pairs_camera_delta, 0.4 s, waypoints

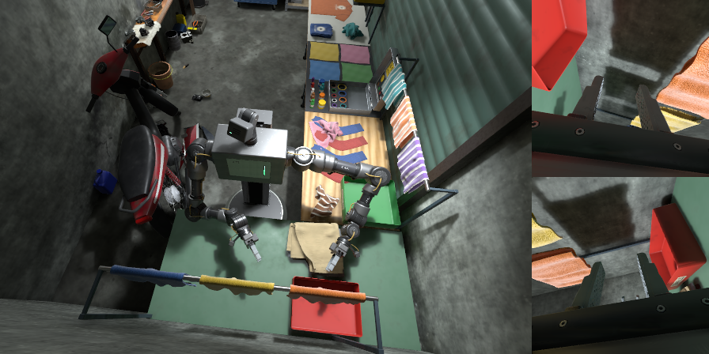R -36 395 1224, 50 78 -37, -2 44 90, 44. L 302 432 1190, -56 77 -30, -1 -37 -93, 44. Base. Camera 2278, 2 -48 -88

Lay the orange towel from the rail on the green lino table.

R: position x=+60 y=+26 z=-58 rotation rx=-25.9 ry=-1.8 rz=+0.5 | L: position x=+28 y=+19 z=-40 rotation rx=-28.3 ry=-1.3 rz=+3.2 | base forward=+0 left=+0 turn_left=+0.0
